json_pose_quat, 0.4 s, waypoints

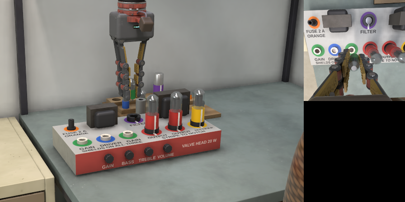R 590 220 168, 0 -1 -100, 0 -100 1, 19. Base. Camera -405 690 505, 84 -44 -32, -46 -89 3
{"arm": {"position": [0.590, 0.220, 0.168], "rotation": [0.003, 1.000, -0.002, -0.002], "gripper": 0.019}, "base": [0.000, 0.000, 0.000]}

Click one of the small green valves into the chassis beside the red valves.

{"arm": {"position": [0.579, 0.229, 0.104], "rotation": [0.000, 1.000, -0.002, -0.003], "gripper": 0.010}}
